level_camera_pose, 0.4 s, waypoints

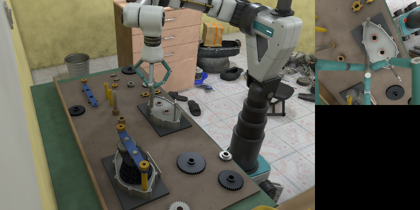R -14 564 884, -1 100 0, 84 1 -54, 12, tips 0 -12 166, 11 6 167, -11 6 167. Base. Camera 1563, 1 57 82, 100 -1 0
R497641471499600500584501446012t500500500i500500500m500500500 B500500500

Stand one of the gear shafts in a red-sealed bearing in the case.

R511641473500600500584500446000t500504498i494497497m506497497
